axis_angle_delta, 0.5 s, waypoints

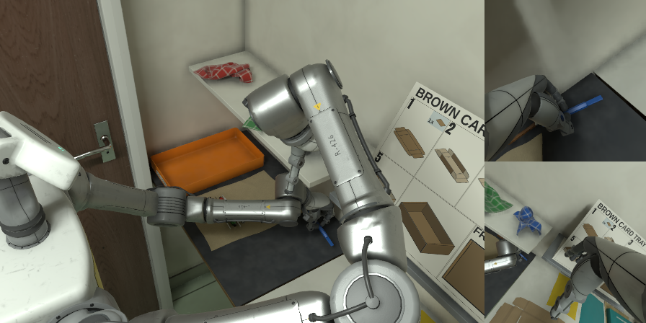R 567 -94 498, 0 0 -100, 100 0 0, 104, tips 9 -10 133, 25 112 135, 7 113 135, -11 113 131. L 802 117 24, 3 0 -100, -100 1 -3, 0, tips 18 -40 122, 20 -61 123, 7 -48 70, -11 -45 61. Base. Camera 96 -624 1108, 39 67 -64, 86 -51 -1

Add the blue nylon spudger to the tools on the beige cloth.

right position: 0.0 0.1 0.0; rotation: -0.87 -0.49 -0.10 0.1
left position: -13.5 13.9 2.7; rotation: -0.08 0.94 0.33 1.5; gripper: 0.0; thumb: 0.0 -0.4 -0.1; index: 0.0 0.2 -0.1; middle: 0.0 0.0 0.0; ring: 0.0 0.0 0.0
base: 0.0 0.0 0.0
